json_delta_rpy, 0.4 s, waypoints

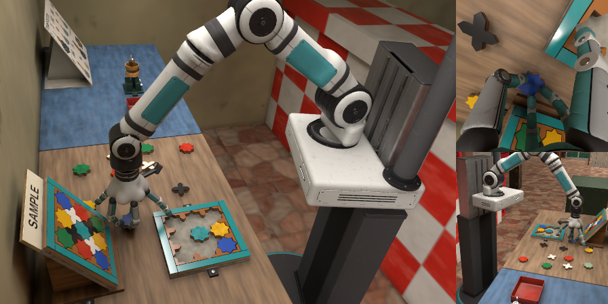R 607 125 34, 0 -1 -100, 17 98 -1, 34, tips 0 -24 147, 99 -32 140, 15 18 147, -16 21 148, -101 -33 139. Base. Camera 463 877 814, -11 -80 -58, -99 6 10

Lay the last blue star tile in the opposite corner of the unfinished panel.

{"arm": {"position": {"x": -47.3, "y": 0.6, "z": 36.2}, "rotation": {"roll": -0.1, "pitch": 0.0, "yaw": 1.8}, "grip": 0.12, "thumb": {"thumb_x": 0.0, "thumb_y": 6.0, "thumb_z": -3.1}, "index": {"index_x": -8.1, "index_y": 2.7, "index_z": 4.3}, "middle": {"middle_x": -4.0, "middle_y": -4.0, "middle_z": -3.0}, "ring": {"ring_x": 6.0, "ring_y": -7.0, "ring_z": -4.0}, "little": {"little_x": 0.5, "little_y": 0.3, "little_z": 0.6}}}
